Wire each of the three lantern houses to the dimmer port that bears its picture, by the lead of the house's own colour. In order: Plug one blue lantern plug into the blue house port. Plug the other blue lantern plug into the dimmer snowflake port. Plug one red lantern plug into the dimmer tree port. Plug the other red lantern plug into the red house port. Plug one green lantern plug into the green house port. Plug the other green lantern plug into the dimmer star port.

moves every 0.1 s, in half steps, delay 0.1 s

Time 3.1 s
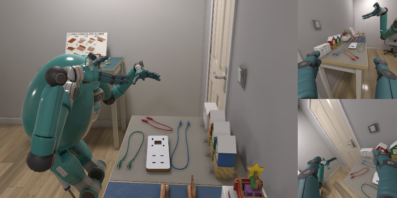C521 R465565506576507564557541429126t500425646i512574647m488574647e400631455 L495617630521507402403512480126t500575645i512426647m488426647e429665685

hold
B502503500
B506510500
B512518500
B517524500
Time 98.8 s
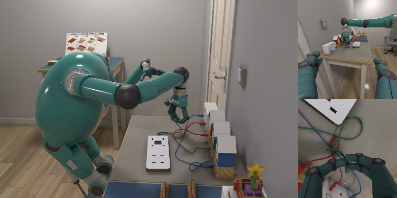C521 R533641541498600501453498588000t500490631i512503629m488509631e480587488 L505617645521507402403512480126t500575645i512426647m488426647e440665699

R556516568496588500500
R562522564498570498500
R565526557498548498500
R557520536500524500500
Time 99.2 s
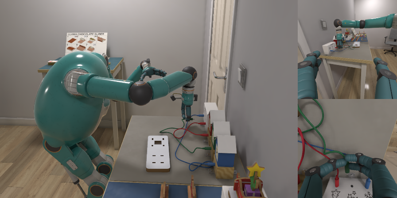C521 R546645555498600500503500600000t500490631i512503629m488509631e492590504 L505617645521507402403512480126t500575645i512426647m488426647e440664699

R545510516500508500500
R526504503
hold
hold
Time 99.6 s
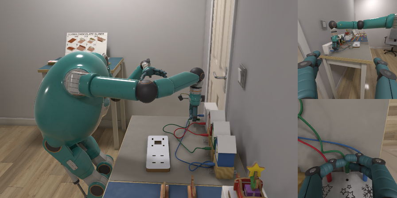C521 R553647557498600500507500600000t500490631i512503629m488509631e495591510 L505617645521507402403512480126t500575645i512426647m488426647e440664699

R500500498500500498500
hold
hold
R502500500500500498500
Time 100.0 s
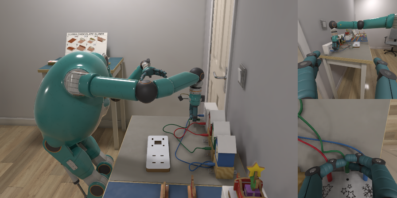C521 R553647557499600500507500600000t500490631i512503629m488509631e494591510 L505617645521507402403512480126t500575645i512426647m488426647e440664699

R506500501501502494500
R510500499501502494500
R510498499498502496500
R510498499
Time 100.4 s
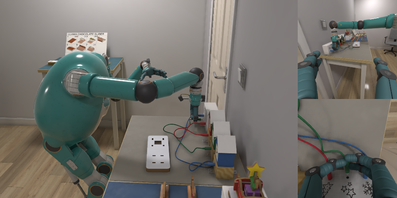C521 R554647557502600500508500600000t500490631i512503629m488509631e494590510 L505617645521507402403512480126t500575645i512426647m488426647e440664699

R508500499500500498500
R508500499
R510500499
R512500499
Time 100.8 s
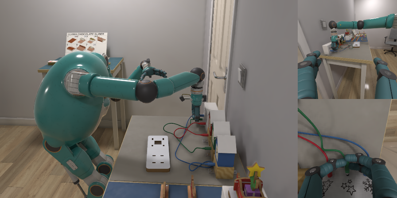C521 R556647556503600500508500600000t500490631i512503629m488509631e495591511 L505617645521507402403512480126t500575645i512426647m488426647e440664699

R510500499
R512498497
R514498497
R514500497
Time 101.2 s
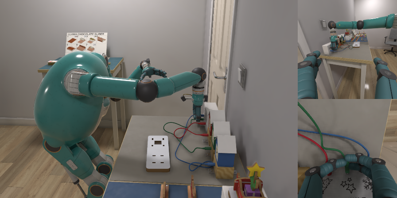C521 R557647556502600500508500600000t500490631i512503629m488509631e495591512 L505617645521507402403513480126t500575645i512426647m488426647e440664699

R517498496
R518498496
R520496496
R523496494
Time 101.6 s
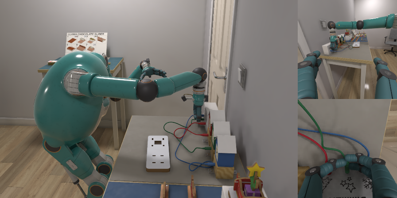C521 R559647556502600500508500600000t500490631i512503629m488509631e496591513 L505617645521507402403513480126t500575645i512426647m488426647e440664699

R517496496
hold
hold
R518500496
R518504496
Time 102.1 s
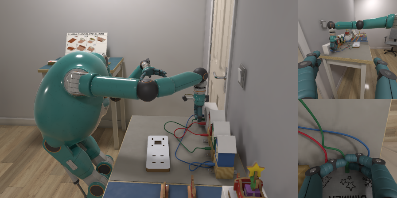C521 R559647556502600500508500600000t500490631i512503629m488509631e496591514 L505617645521507402403513480126t500575645i512426647m488426647e440664699

R515502495
R508500497
R502498498
R498498500
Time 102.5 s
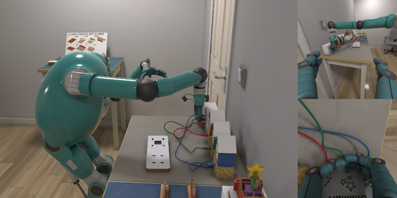C521 R559647556503600500508500600000t500490631i512503629m488509631e496591513 L505617645521507402403512480126t500575645i512426647m488426647e440664699

hold
Rt500519485m500482490
Ri500489493
Rt500520484i500488492m500482489
hold
Rt500515488i500493495m500487492
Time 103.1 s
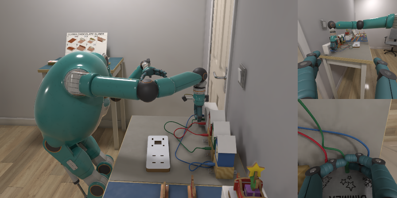C521 R559647556503600500508500600000t500490631i512503629m488509631e496591512 L506617645521507402403512480126t500575645i512426647m488426647e440664699

Rt500503496i500504500m500498497
Rt500494499i500512501m500506499
Rt500492500i500514502m500507500
Rt500492500m500507500
Rt500496499i500505501m500504500
Rt500500499
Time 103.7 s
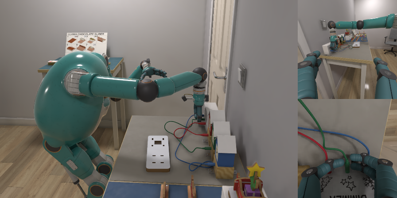C521 R559646556503600500508500600016t500482630i512516631m488515630e495590512 L505617645521507402403512480126t500575645i512426647m488426647e440664699

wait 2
Rm500502501
hold
R498498500
R490482501
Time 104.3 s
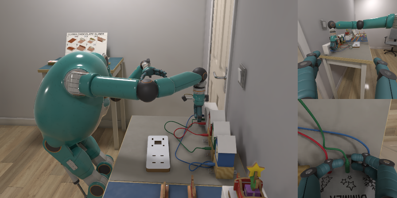C521 R559646556503600500508500600016t500483629i512516631m488516630e495590512 L505617645521507402403512480126t500575645i512426647m488426647e440664699

R480462502500500498500
R466442503501500490500m500499500
R454432501502502478500
R449436503504502462500
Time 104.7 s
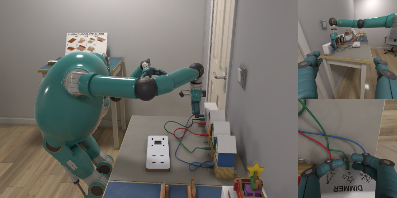C521 R553637557508600500508499600016t500483629i512516631m488517631e491585504 L506617645521507402403512480126t500575645i512426647m488426647e440664699

R446446501507502450500t500499500i500501500m500501500
R440452502507500444500t500497500i500503500m500502500
R434454502506498442500t500499500i500501500m500501500
R435460504503498450500t500495500i500504500m500504500
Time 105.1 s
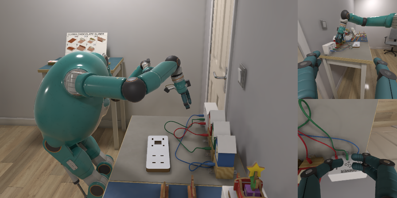C521 R542625557545589504508491599019t500482629i512517631m488517631e478581487 L505617645521507402403512480126t500575645i512426647m488426647e440665699

R445472507501496466500e469520467
R467484505502498482500i500503500e491542487
R488496499i500502500e497532492
hold
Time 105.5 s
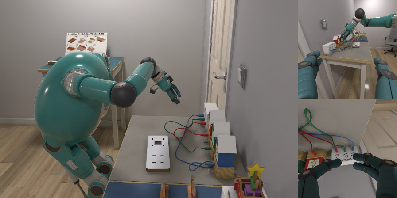C521 R533619557564576507504488599026t500478629i512520631m488521631e474586482 L505617645521507402403512480126t500575645i512426647m488426647e440665699

hold
hold
hold
hold
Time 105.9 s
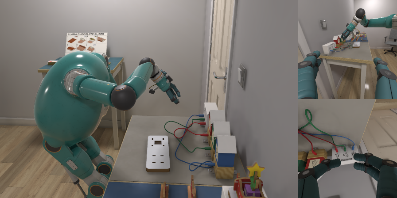C521 R533619557564577507504488599027t500477629i512521631m488521631e474586482 L505617645521507402403512480126t500575645i512426647m488426647e440665699

hold
hold
hold
hold
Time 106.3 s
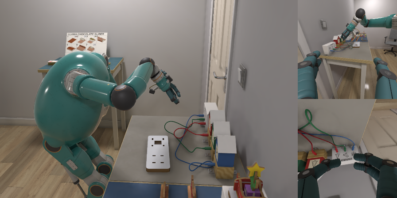C521 R533619557564577507504488599027t500477629i512521631m488521631e474586482 L505617645521507402403512480126t500575645i512426647m488426647e440665699

done
